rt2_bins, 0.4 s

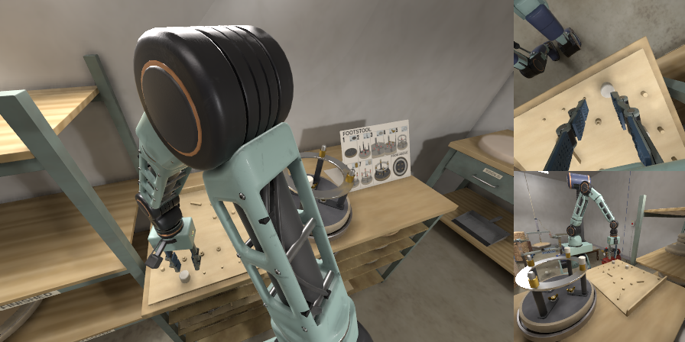R 357 215 89, 0 -1 -100, 22 97 -1, 46. Base. Camera 2 109 681, 75 -25 -61, -31 -95 0

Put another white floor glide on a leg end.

0 127 139 119 128 128 128 170 128 128 128
